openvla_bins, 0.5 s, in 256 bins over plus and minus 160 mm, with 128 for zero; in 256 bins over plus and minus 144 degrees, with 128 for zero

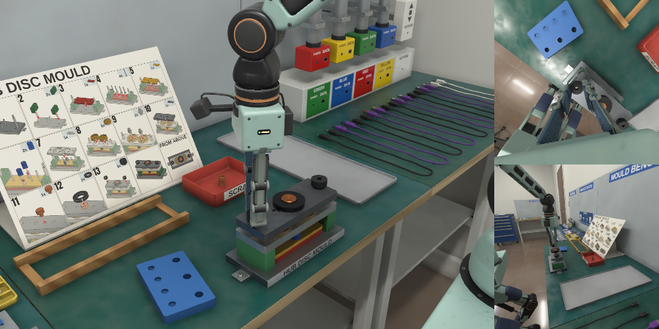R 14 68 811, 0 89 47, -19 -46 87, 27. Base. Camera 561, 0 -89 -46

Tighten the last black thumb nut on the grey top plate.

128 128 128 128 178 154 33 128 128 128
